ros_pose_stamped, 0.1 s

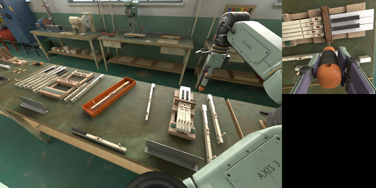R 775 -128 240, 0 0 -100, 99 -13 0, 31. Base. Camera 235 29 540, 71 26 -66, 34 -94 0
pose: {position: {x: 0.7752, y: -0.1284, z: 0.2400}, orientation: {x: 0.751, y: 0.661, z: 0.001, w: 0.002}}
gripper: {position: 0.0314}
base: {forward: 0.0000, left: 0.0000, turn_left: 0.000}

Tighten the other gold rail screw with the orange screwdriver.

pose: {position: {x: 0.7744, y: -0.1286, z: 0.2390}, orientation: {x: 0.902, y: 0.432, z: 0.002, w: -0.002}}
gripper: {position: 0.0214}
